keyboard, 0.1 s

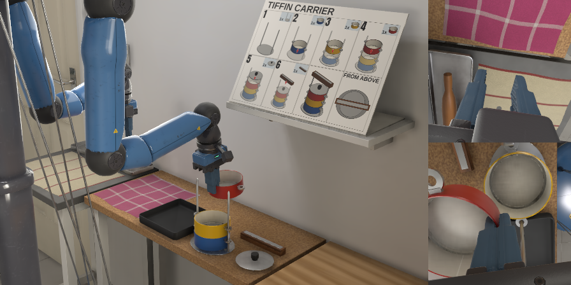R 0 708 1603, 8 99 9, -71 12 -70, 3. L -313 690 2011, 0 100 0, -74 0 -67, 32. Base. Camera 876, 0 34 94, 100 0 0

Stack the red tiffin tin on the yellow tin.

R> a9 r10 s15 k1 j1 x3
